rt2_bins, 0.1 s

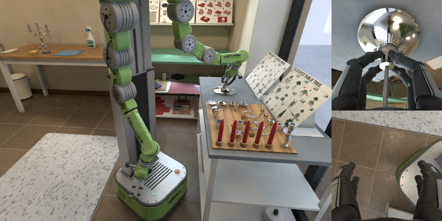R 170 -289 502, -20 -34 -92, -75 66 -8, 126, tips 18 -74 147, 18 74 147, -18 74 147, -18 -74 147. L 181 685 799, -38 15 -91, -29 -96 -3, 9, tips 21 10 145, 18 -15 146, -18 -15 148, -18 17 147. Base. Camera 782 -731 1379, -57 66 -49, 76 65 -1

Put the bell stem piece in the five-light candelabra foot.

0 128 128 128 128 128 128 0 128 128 128 128 128 128 128 128 128 128 128 128 128 128 128 127 128 128 177 127 130 128 128 128 128 128 127 128 128 129 128 128 128 128
